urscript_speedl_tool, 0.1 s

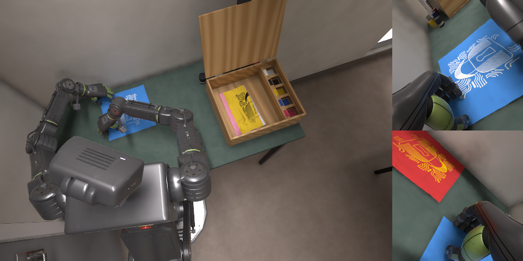R -458 1165 401, 0 100 2, -93 1 -36, 38, tips 15 20 124, 21 74 126, 4 73 125, -12 74 121, -28 76 109. L -513 1167 567, 0 100 -1, -94 0 -33, 38, tips 15 -20 124, 21 -73 125, 4 -73 125, -13 -74 121, -27 -76 110. Base. Camera 1194, -3 95 32, 100 3 0

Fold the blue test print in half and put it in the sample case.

speedl(in_tool([0.000, -0.005, 0.026, 0.00, 0.00, 0.00]), a=5) # right
rq_move(154) # right
set_thumb([0.000, 0.000, 0.000]) # right
set_index([0.000, 0.000, 0.000]) # right
set_middle([0.000, 0.000, 0.000]) # right
set_ring([0.000, 0.000, 0.000]) # right
set_little([0.000, 0.000, 0.000]) # right
speedl(in_tool([0.003, 0.001, 0.024, -0.04, -0.03, 0.00]), a=5) # left
rq_move(154) # left
set_thumb([0.000, 0.000, 0.000]) # left
set_index([0.000, 0.000, 0.000]) # left
set_middle([0.000, 0.000, 0.000]) # left
set_ring([0.000, 0.000, 0.000]) # left
set_little([0.000, 0.000, 0.000]) # left
set_base([0.000, 0.000, 0.00])
